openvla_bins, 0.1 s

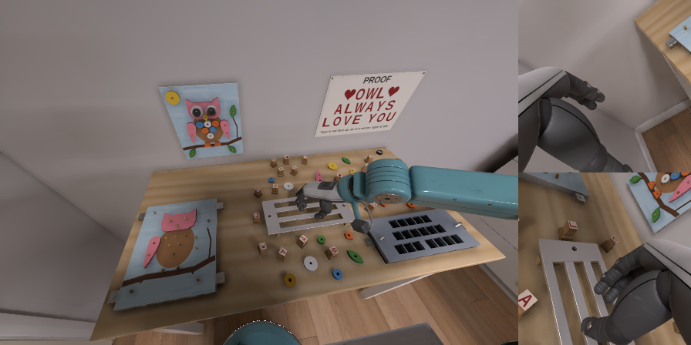R 148 112 503, -1 69 72, -77 -47 44, 31, tips 15 24 125, 21 70 126, 4 70 125. L -492 213 282, 0 69 72, 32 68 -66, 96, tips 15 12 123, 21 -106 124, 4 -106 125. Base. Head -9 46. Camera 518, 0 -70 -72

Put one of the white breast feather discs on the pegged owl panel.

149 125 131 128 136 136 81 128 128 128 128 128 128 128 128 128 128 128 128 128 128 128 255 128 128 128 128 128 128 128 128 128 128 128 128 128 128
